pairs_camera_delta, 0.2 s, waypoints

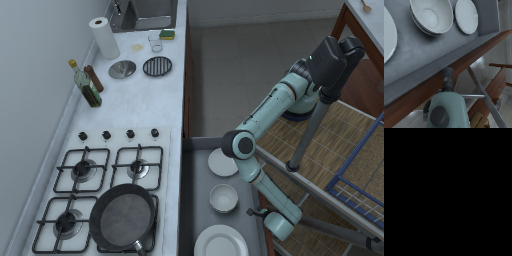R 318 379 1161, -13 -5 99, 8 -100 -4, 40. Camera 1392, -9 -59 -80

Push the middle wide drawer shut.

position x=+47 y=+6 z=-5 rotation rx=+6.7 ry=-0.4 rz=+1.4
